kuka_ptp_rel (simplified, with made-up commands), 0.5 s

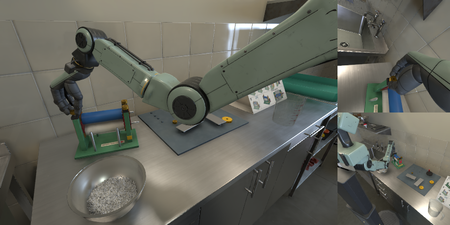R joints -9 45 74 9 -82 -14, 813 168 196, 2 0 -100, 91 41 2, 16, tips 19 40 148, 27 75 150, 5 76 150, -16 71 146. Torso joints 750. Base. Camera 209 378 448, 55 -71 -45, -79 -61 -2

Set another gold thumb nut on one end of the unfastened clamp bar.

PTP_REL {A1 0.07, A2 0.15, A3 -1.07, A4 0.08, A5 0.86, A6 -0.19}
GRIP(1.0)
SET_thumb({thumb_x -0.7, thumb_y -0.9, thumb_z 0.3})
